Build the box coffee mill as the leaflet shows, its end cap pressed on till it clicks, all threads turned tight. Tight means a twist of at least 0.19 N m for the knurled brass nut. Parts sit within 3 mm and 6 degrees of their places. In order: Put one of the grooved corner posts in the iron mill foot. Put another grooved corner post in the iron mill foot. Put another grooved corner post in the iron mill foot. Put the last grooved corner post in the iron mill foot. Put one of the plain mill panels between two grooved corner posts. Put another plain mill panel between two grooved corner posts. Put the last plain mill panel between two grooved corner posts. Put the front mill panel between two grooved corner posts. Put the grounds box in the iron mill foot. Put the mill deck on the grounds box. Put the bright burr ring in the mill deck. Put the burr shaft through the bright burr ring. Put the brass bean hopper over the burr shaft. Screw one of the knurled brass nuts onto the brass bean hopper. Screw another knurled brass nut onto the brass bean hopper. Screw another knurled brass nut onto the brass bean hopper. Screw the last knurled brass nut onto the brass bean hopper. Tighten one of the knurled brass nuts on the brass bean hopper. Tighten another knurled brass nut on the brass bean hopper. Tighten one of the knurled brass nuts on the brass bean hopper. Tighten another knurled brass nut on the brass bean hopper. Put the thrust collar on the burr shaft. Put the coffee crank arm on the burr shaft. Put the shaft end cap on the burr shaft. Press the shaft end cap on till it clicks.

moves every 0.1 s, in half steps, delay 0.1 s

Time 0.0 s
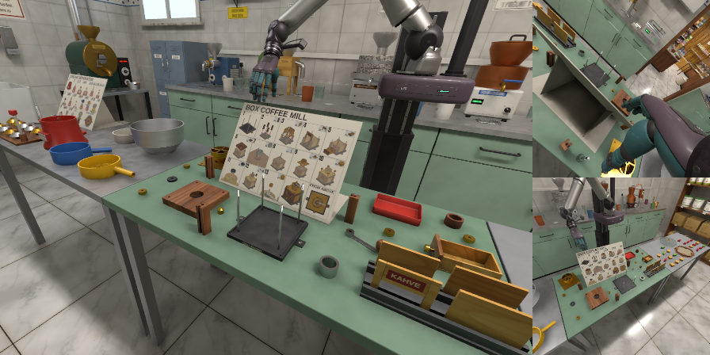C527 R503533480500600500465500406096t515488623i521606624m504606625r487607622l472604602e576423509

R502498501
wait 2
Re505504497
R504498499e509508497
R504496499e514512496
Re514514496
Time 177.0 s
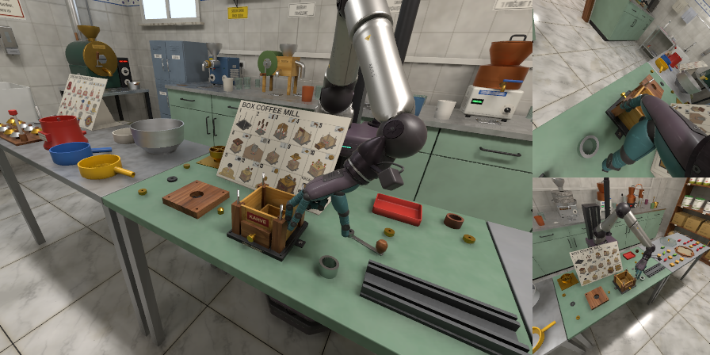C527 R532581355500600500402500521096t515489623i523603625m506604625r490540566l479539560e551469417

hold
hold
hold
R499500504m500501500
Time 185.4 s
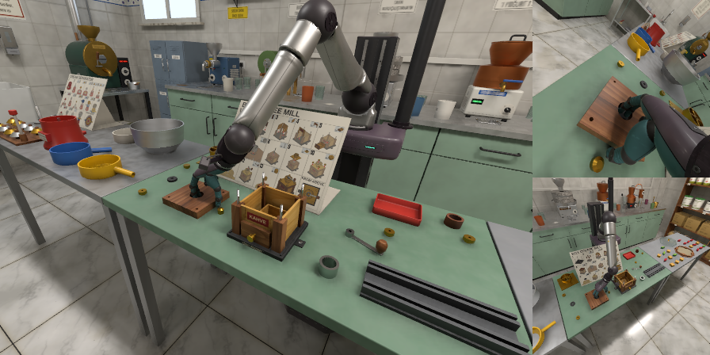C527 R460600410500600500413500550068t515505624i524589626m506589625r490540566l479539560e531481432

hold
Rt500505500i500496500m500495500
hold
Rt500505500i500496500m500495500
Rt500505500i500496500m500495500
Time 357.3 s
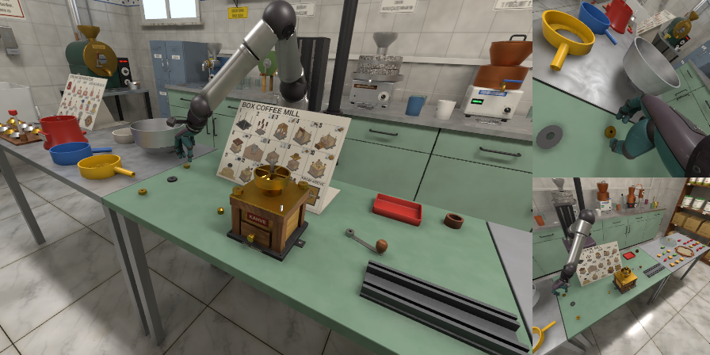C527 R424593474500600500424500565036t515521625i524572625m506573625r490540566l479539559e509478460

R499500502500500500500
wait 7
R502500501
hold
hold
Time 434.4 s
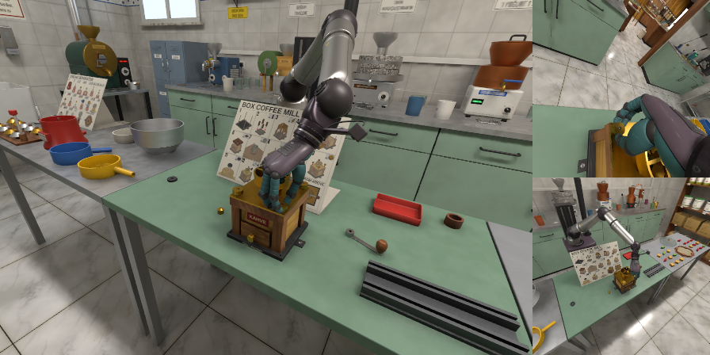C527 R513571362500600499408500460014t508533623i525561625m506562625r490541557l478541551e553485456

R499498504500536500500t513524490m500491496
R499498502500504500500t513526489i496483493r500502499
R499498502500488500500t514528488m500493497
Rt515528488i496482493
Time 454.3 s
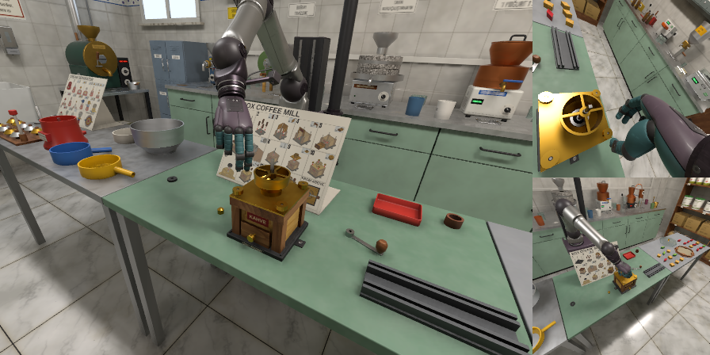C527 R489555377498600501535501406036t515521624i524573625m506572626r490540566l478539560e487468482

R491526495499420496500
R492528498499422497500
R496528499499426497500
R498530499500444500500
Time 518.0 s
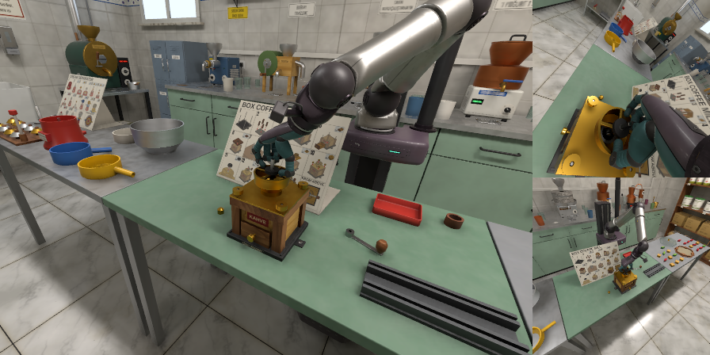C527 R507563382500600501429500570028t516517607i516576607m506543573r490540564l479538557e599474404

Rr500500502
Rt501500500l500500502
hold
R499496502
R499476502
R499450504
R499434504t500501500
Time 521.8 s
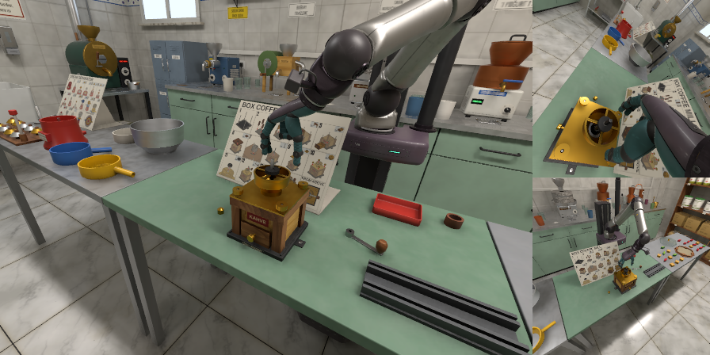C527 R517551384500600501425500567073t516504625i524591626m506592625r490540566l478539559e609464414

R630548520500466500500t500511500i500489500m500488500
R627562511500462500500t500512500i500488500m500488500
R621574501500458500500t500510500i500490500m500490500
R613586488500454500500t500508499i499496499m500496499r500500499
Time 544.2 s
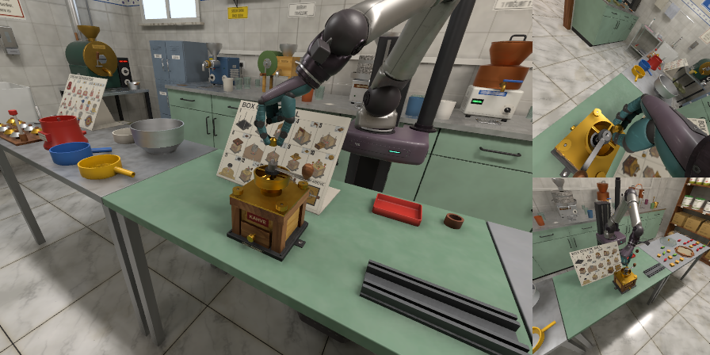C527 R508543381497600493404499527011t514533625i524558626m506558625r490540560l480538555e603455425

hold
R499500504500500500500
hold
hold
R499498502
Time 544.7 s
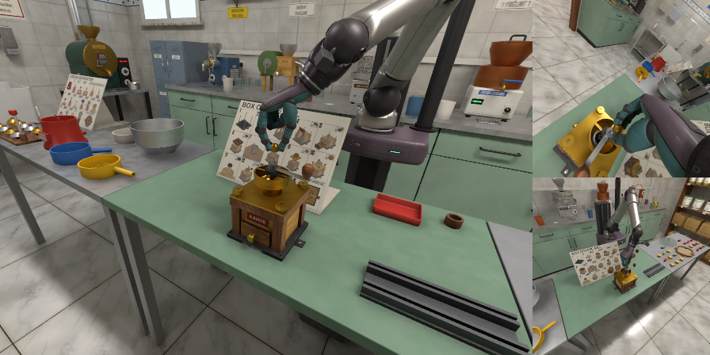C527 R508545381497600494403499526011t514533625i524558626m506558625r490540560l480538555e603455425

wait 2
R499514502
R497530501499500497500
R497536503
R497528503
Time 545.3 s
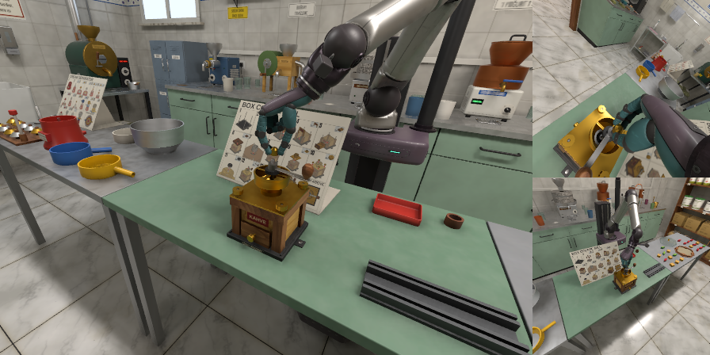C527 R507548381498600493403500526011t514533625i524558626m506558625r490540560l480538555e602457423

hold
R501506503
hold
hold
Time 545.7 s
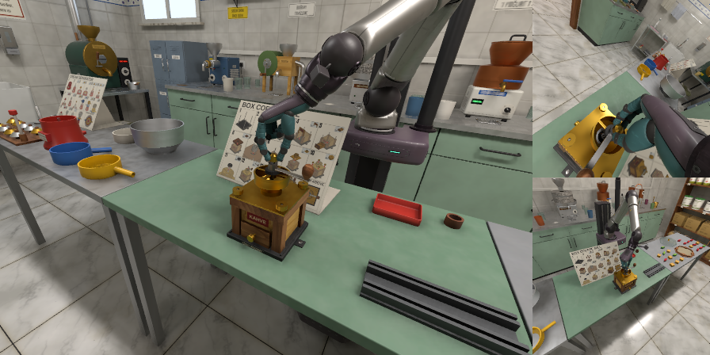C527 R507551381498600493403500526011t514533625i524558626m506558625r490540560l480538555e602457422

hold
R499502502
R499506502
hold
hold
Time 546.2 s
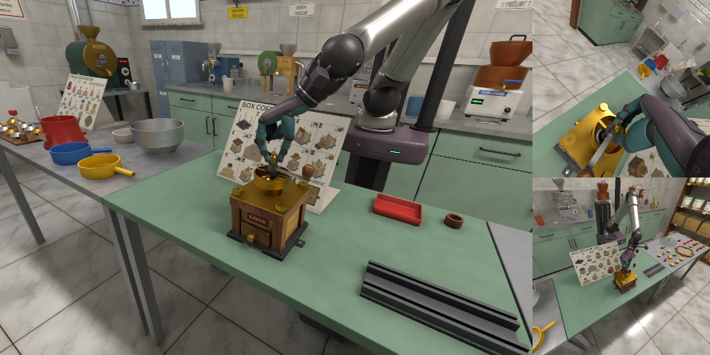C527 R507551381498600493403500526011t514533625i524558626m506558625r490540560l480538555e601458422

hold
Rl500499501
R499500502
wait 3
R499500502
hold
hold
Rt501505499i499498499m500498499
Rt500501500i500500501m500499500
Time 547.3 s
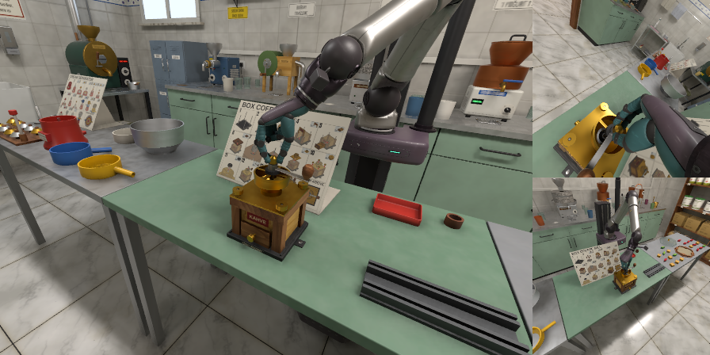C527 R507552381498600493403500526011t514533625i524558626m506558625r490540560l479537556e601458422

Rt500498500i500502500m500502500
Rt500496500i500504500m500504500
Rt500490499i500511499m500511500r500500502l500501501
Rt501492499i500511499m500512500r500500503
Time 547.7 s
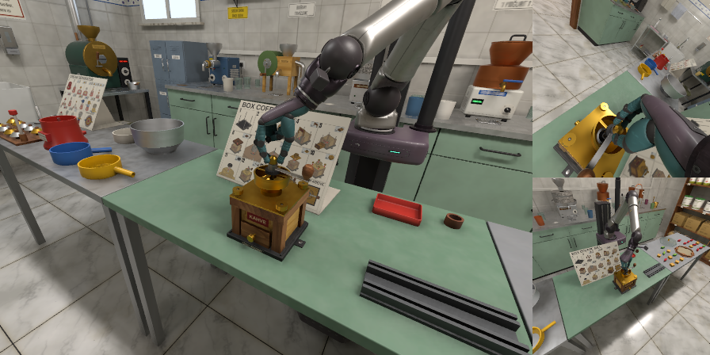C527 R507552381498600493403500526017t514530625i524561626m506561625r490540560l479537556e601458422

Rt501496499i500507499m500506500r500500504
Ri500502500r500501503l500500501
Rr500500502l500500501
Rt500501500r500500502
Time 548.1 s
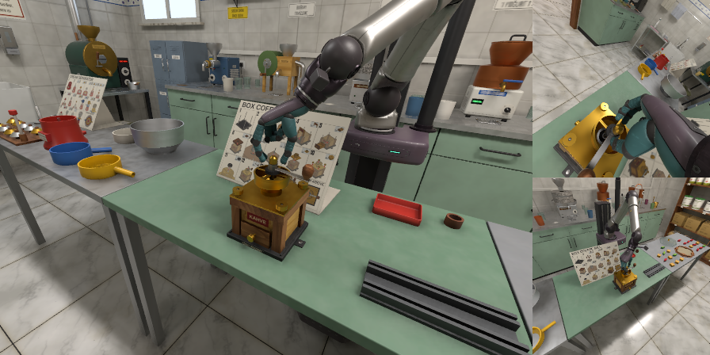C527 R507552381498600493403500526031t515524624i524570625m506569625r490540564l479538557e601458422

Ri500499500r500500502l501501501
hold
Rl500501501
hold
R499492504l500500501
R499480504l500500501
R499470504
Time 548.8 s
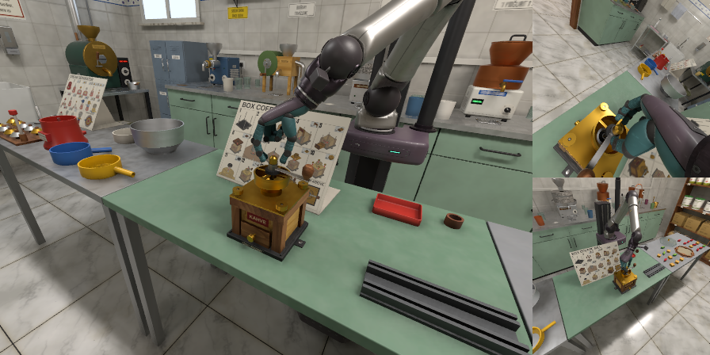C527 R507551381498600493403500526030t515525624i524569626m506569625r490541566l479539559e601457422

R499468502
R501474503
hold
hold
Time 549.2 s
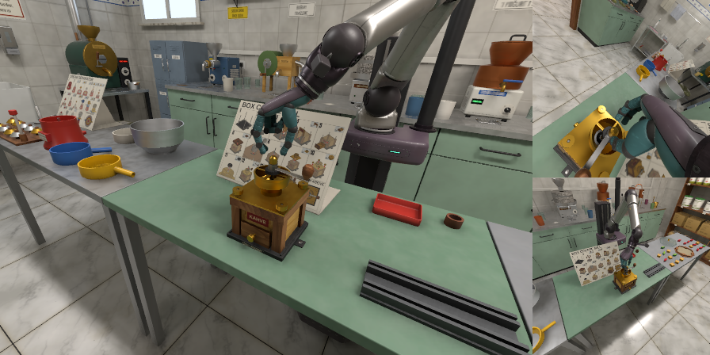C527 R507546381498600493403500526030t515525624i524569626m506569625r490541566l478539559e602456425

hold
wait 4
R481502507
R465506512
R462510513
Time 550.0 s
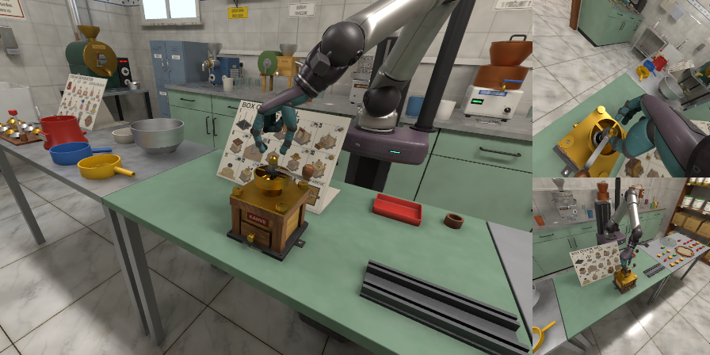C527 R505547381498600493403500526030t515525624i524569626m506569625r490541566l478539559e600456424

R474512509
R490512505
R497512503
R501516503
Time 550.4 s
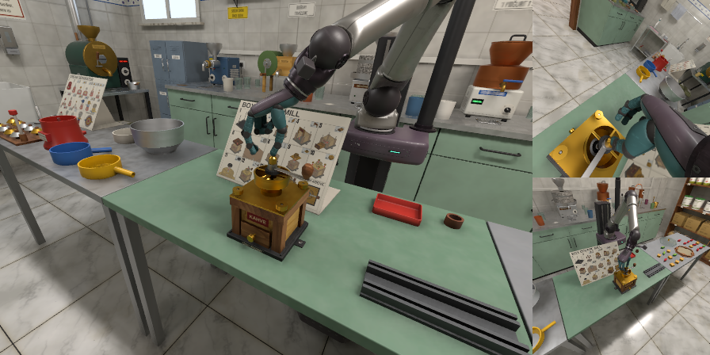C527 R502548382498600493403500526030t515524624i524569626m506569625r490541566l478539559e598457422

R501520503
hold
hold
Rt501500501
hold
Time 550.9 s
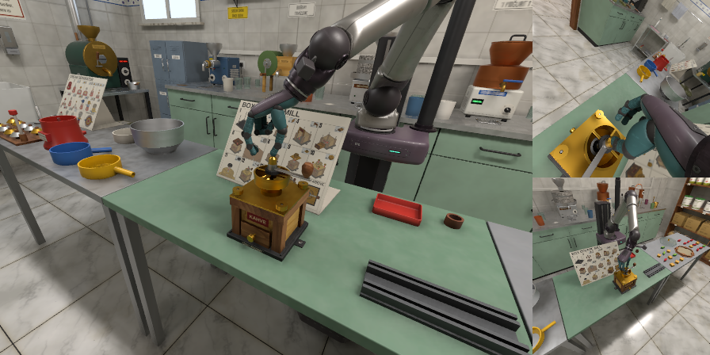C527 R502548382499600492403501526029t514525624i524569626m506569625r490541566l478539559e597457422

hold
R499508504t502500501
R501500503
R506494502t502499501
R515488499
R527486494
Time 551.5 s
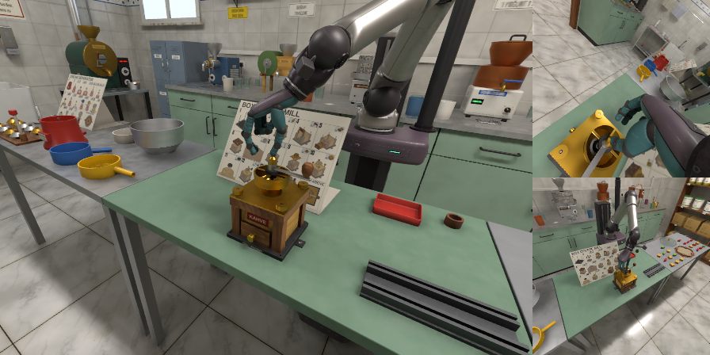C527 R502548382499600493403501526029t516525625i524569626m506569625r490541566l478539559e598457423

R533488494t499500500
R527492496
hold
R504498501
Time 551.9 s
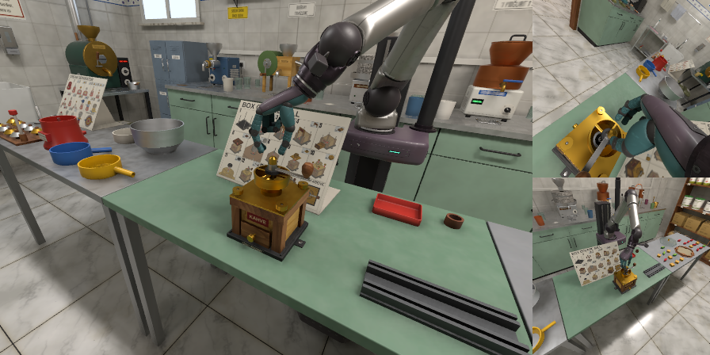C527 R507546381498600493403500526030t515524625i524569626m506569625r490541566l478539559e602456424

hold
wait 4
R499472502t500489500i500511500m500511501
R503446505500504500500t500485500i500515500m500515501
R512420514500522500500t500486499
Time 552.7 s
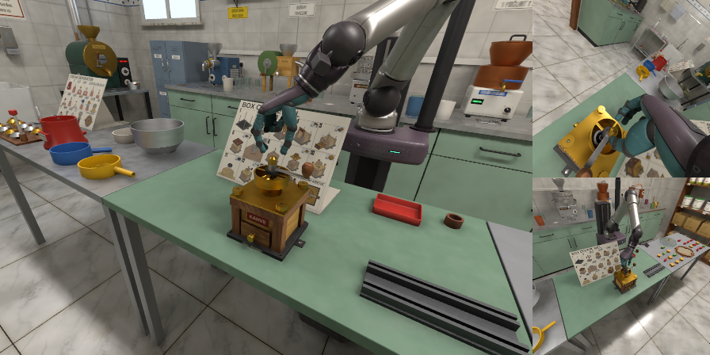C527 R507544381498600493403500526039t515520625i524574626m506574625r490541566l478539559e602455426

R526416529500544500500
R546428546500562500500
R560448557500566500500t500499500
R558468556500558500500
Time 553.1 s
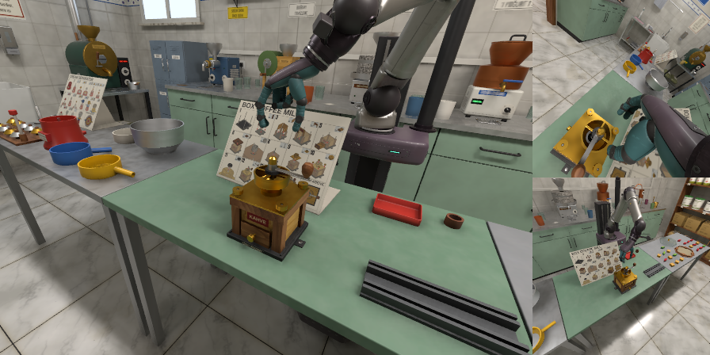C527 R512531386496600493413500550059t515509624i524584626m506584626r490541566l478539559e608453430

R546482546501546498500
R526490529501528498500
hold
hold
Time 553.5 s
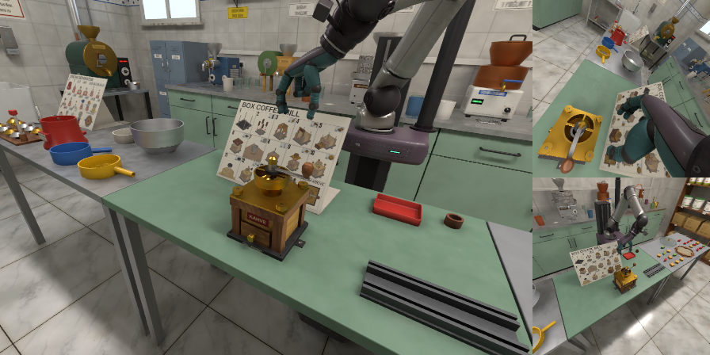C527 R520527393495600494428500570060t515509624i524584626m506584626r490541566l478539559e611453431

hold
R497502495498488499500t500506500i500494500m500494500
R494506486494472498500t500504500i499498500m500498499
R495512475490452497500t501517498i499492499m500492498r500500498l500501499
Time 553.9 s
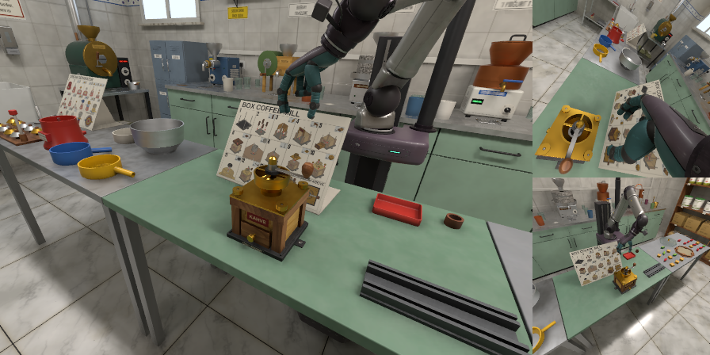C527 R520527392496600494427501568055t515511624i524581626m506581626r490541566l478539559e611452433

R498520472489438496500t500504500i500495500m500495500r500499500l501500500
R506528475487428496500t500504500r500500501
R512532481485424495500t499501501i500496501m500496501l500500501
R518532489485422493500t500506499i500497499m500497499r499500500
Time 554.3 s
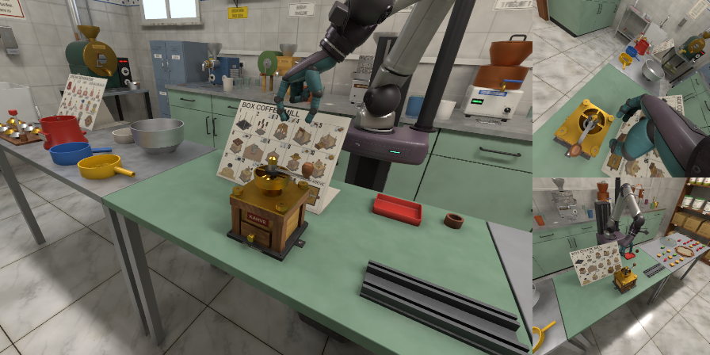C527 R520531387502599487407507536042t515519624i524575625m506576625r490540566l479539559e607447443

R524532497486422491500t501520496i499490498m500490497r500500497l500501498
R528532505487422488500t500504499i500496499m500497499r500500499l501500500
R529530509490422486500t501510498i499493499m500494499r500500498l501500498
R527526513490424486500t499489502i500504501m500504502r500500502l500500501
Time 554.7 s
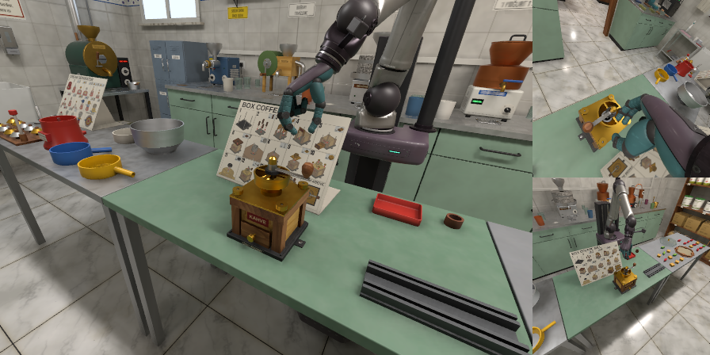C527 R525537385516597483402514489023t515531622i523568624m506569624r490540565l479539559e601444455

R527522515492424487500l500500501
R528522517492424485500
R530522518494422486500t500496501
R530522518495422484500
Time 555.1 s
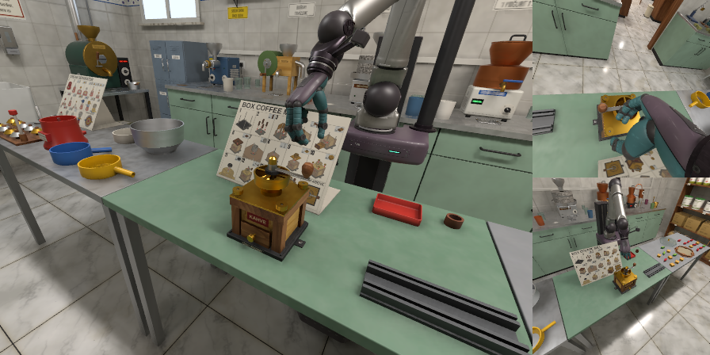C527 R530542388530595490418521446035t515522624i523572625m506572625r490540566l479539560e595444457

R529520515497422484500
R528520517501422484500
R528520517503422484500
R529522520505420483500
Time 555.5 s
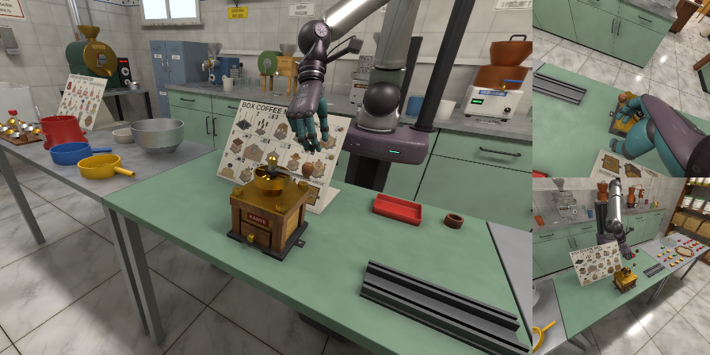C527 R536545391540592507454526415036t515521625i523572625m506572625r490540566l479539560e588445451

R529520520505422483500
R529522520507422483500
R531520520507422485500
R531522520509422486500
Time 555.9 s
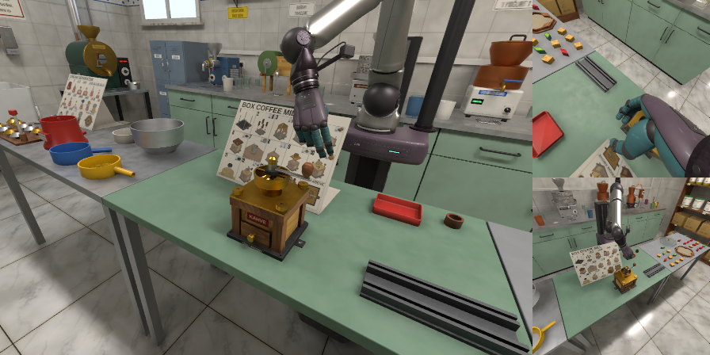C527 R541549395539587530500532405036t515521625i523572625m506572625r490540566l479539560e580449443

R531522522510422488500e477524455
R533522521513422492500
R533522521514422494500
R533522521516422495500
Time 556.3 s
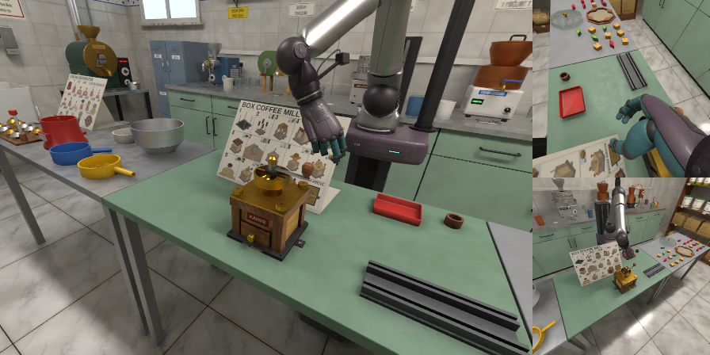C527 R546553400525582551545536419036t515521625i523572625m506572625r490540566l479539560e577453436

R531522522516424495500
R531524522516422495500
R530522524516424497500
R532526525515422499500
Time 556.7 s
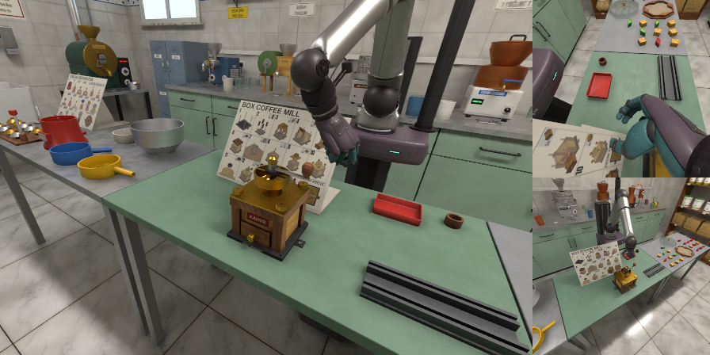C527 R550557404500576565578541452036t515521625i523572625m506572625r490540566l479539560e577456430

R531528527514422502500
R531530529513422504500
R528530526515422507500e540500479
R526530525515422507500e544500480
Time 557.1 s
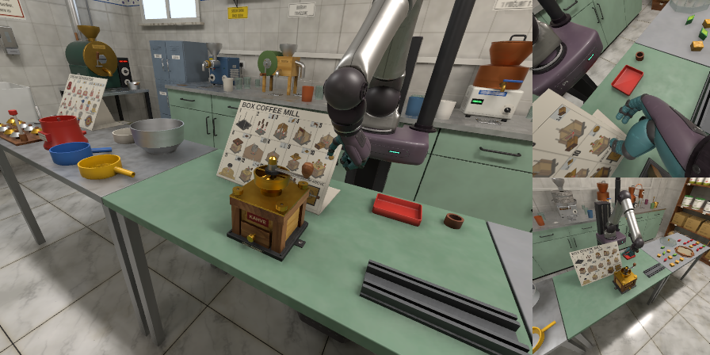C527 R554562408468570564590544497036t515521625i523572625m506572625r490540566l479539560e582456427

R524534524512422508500
R521536526512424510500
R517536526509424511500
R512536521509426511500
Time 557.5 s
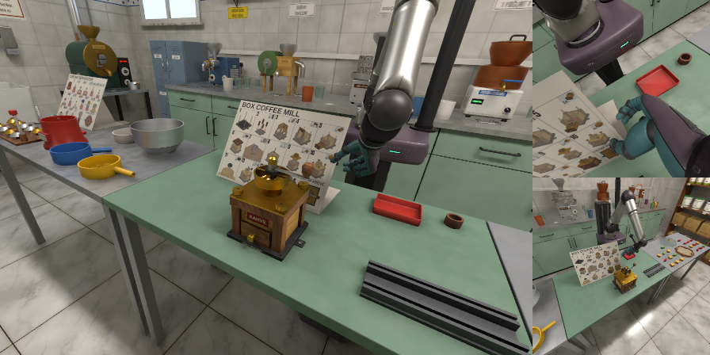C527 R557568411438563547578548541036t515521625i523572625m506572625r490540566l479539560e590456425

R509536518507430511500
R502532513503444509500
R492528512502462507500
R478524510501480504500
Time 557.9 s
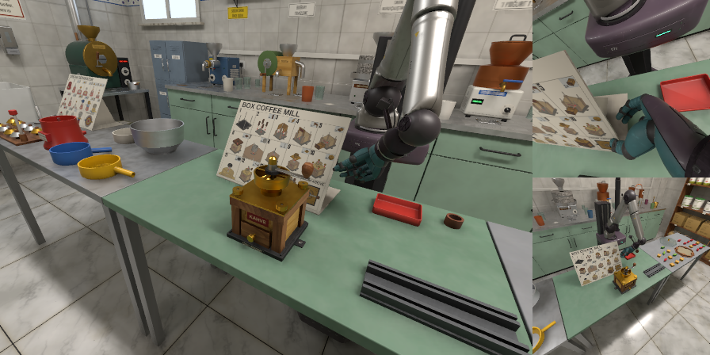C527 R558574413420557520553550569036t515521625i523572625m506572625r490540566l479539560e595457423

R467526511
R461526511
R461526511
R472516508
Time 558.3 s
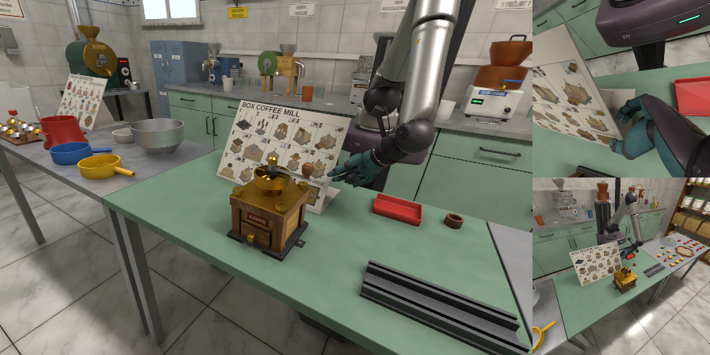C527 R552578414418555516548550572036t515521625i523572625m506572625r490540566l479539560e593460419

R486508506
hold
hold
hold
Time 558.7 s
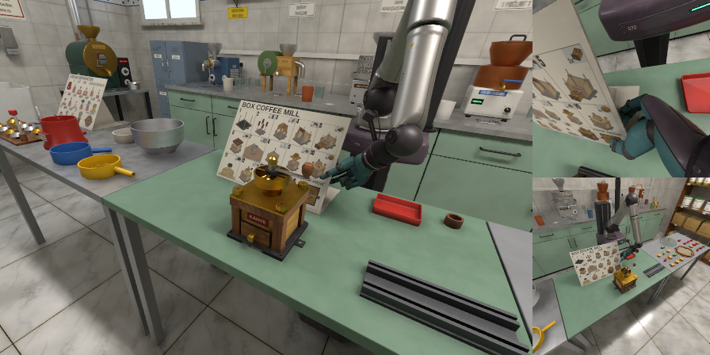C527 R550580415418555516548550572036t515521625i523572625m506572625r490540566l479539560e592460418

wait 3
Rt500506500i500496500m500495500
hold
Rt500506500m500495500
Rt500505500i500496500m500495500
Rt500505500i500496500m500495500
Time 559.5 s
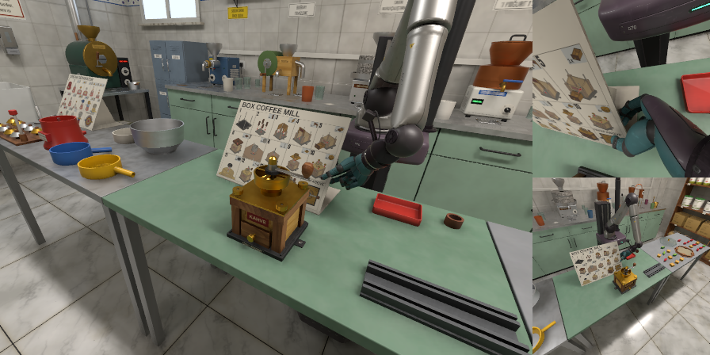C527 R550580415418555516548550572024t515528625i523568625m506566625r490540566l479539560e592460419

Ri500496500m500495500
Rt500504500i500496500m500495500
Rt500505500i500496500m500495500
Rt500505500i500496500m500495500
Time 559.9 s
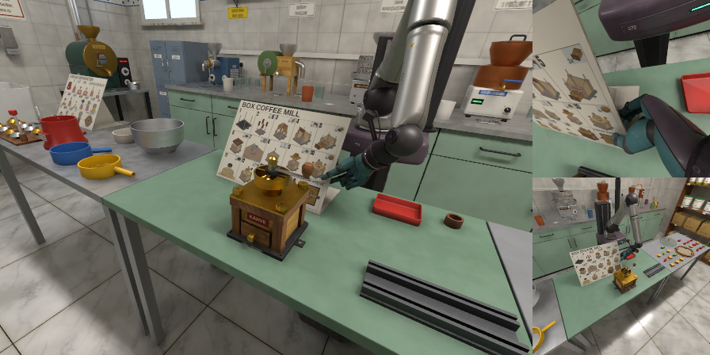C527 R550580415418555516548550572013t515533625i523562625m506560626r490540566l479539560e592460419

Rt500505500i500496500m500495500
Rt500505500i500496500m500495500
Rt500505500i500496500m500495500
Rt500505500i500495500m500495500
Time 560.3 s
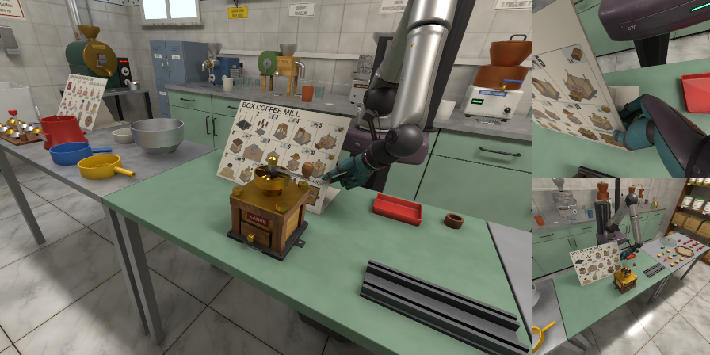C527 R550580415418555516548550572003t515538625i523558625m506554626r490540566l479539560e592460419

Rt500500499i500495500m500498499
Rt500500499i500495500m500500499
Rt500504499i500499500m500497499
Rt501512497i500498499m500494498r500500499l500500499
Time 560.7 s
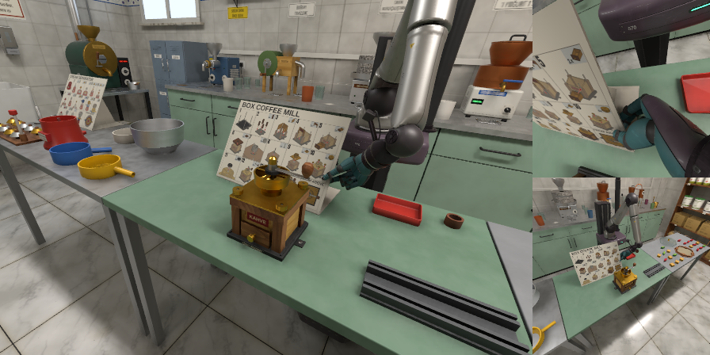C527 R550580415418555516548550572001t515538625i524553626m506554626r490540566l479539560e592460419

Rt501518494i499496497m500492496r500500497l500500497
Rt502521492i498493496m499490495l501500497
Rt502519493i498493497r500500497
Rr500500497l501501497
